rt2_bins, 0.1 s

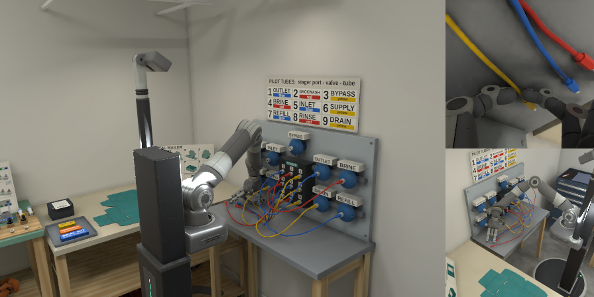R 649 347 5, 13 22 -97, -63 77 9, 8, tips 0 -17 157, 30 125 157, 0 13 160, -30 125 157. Base. Camera -611 -1155 810, 56 80 -23, 81 -58 -4

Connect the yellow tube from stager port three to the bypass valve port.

0 128 128 128 128 128 128 254 128 129 129 128 128 128 128 127 128 128 128 128 128 128 128
